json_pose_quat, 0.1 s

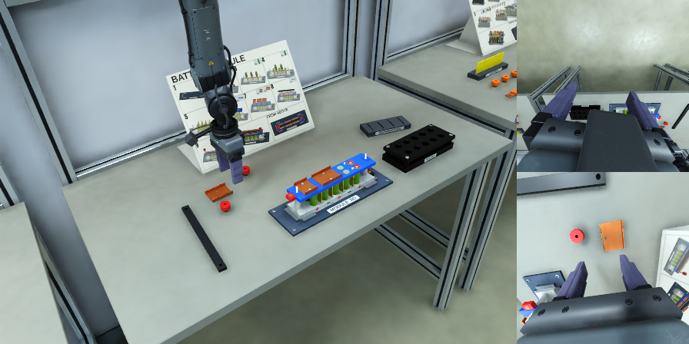R -108 -545 77, 0 0 -100, -98 -22 0, 60. L 318 -39 328, 0 0 -100, 0 -100 0, 94. Base. Camera 795 -750 747, -77 24 -59, 35 93 -8
{"right": {"position": [-0.108, -0.545, 0.077], "rotation": [0.000, 0.780, -0.626, -0.001], "gripper": 0.060}, "left": {"position": [0.318, -0.039, 0.328], "rotation": [0.000, 1.000, 0.000, 0.000], "gripper": 0.094}, "base": [0.000, 0.000, 0.000]}

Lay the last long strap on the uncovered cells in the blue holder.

{"right": {"position": [-0.125, -0.573, 0.065], "rotation": [0.002, 0.780, -0.626, 0.000]}}
